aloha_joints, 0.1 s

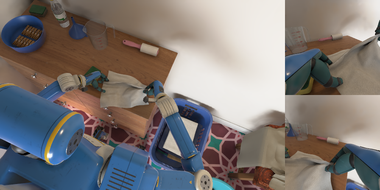R joints 14 57 -19 132 55 -58 61, 475 -127 880, -2 59 -81, 100 7 2, 0, tips 19 34 126, 17 49 125, 6 45 62. L joints -2 36 -19 138 31 -66 57, 431 97 815, 5 -59 -81, -100 -5 -2, 27, tips 17 -13 125, 15 -67 127, 6 -43 74. Torso joints 526. Base. Camera 104 -253 1791, 34 14 -93, 41 -91 2
[-0.043, 0.632, -0.328, 2.405, 0.542, -1.147, 0.992, 0.28, 0.017, -0.013, 0.125, 0.015, -0.067, 0.127, 0.006, -0.043, 0.074, 0.243, 1.001, -0.327, 2.312, 0.956, -1.019, 1.065, 0.00, 0.019, 0.034, 0.126, 0.017, 0.049, 0.125, 0.006, 0.045, 0.062, 0.526, 0.000, 0.000, 0.000]

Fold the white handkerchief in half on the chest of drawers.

[-0.043, 0.631, -0.333, 2.400, 0.542, -1.155, 0.993, 0.24, 0.015, -0.012, 0.125, 0.016, -0.056, 0.126, 0.005, -0.043, 0.074, 0.245, 1.001, -0.328, 2.312, 0.957, -1.020, 1.066, 0.00, 0.018, 0.061, 0.116, 0.021, 0.029, 0.116, 0.006, 0.045, 0.062, 0.525, 0.000, 0.000, 0.000]
